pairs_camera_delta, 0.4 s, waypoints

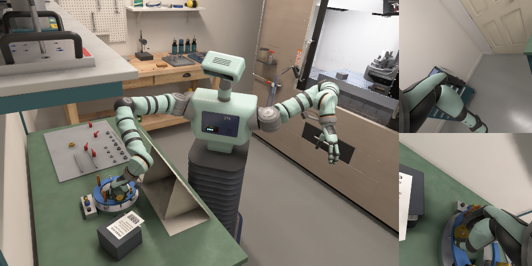R -326 265 1115, -4 86 50, -100 -4 -1, 22, tips 12 22 104, 20 57 105, 5 57 105. L 487 82 1060, -5 86 50, -19 -50 84, 81, tips 13 10 103, 18 -89 104, 3 -90 105. Base. Camera 882, 5 -86 -50

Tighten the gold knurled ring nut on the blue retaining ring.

R: position x=+0 y=+0 z=+0 rotation rx=+0.5 ry=-7.6 rz=-4.3 grip=+3 thumb thumb_x=+0 thumb_y=-1 thumb_z=+0 index index_x=+0 index_y=+3 index_z=+0 middle middle_x=+0 middle_y=+2 middle_z=+0 | L: position x=+0 y=+0 z=+0 | base forward=+0 left=+0 turn_left=+0.0
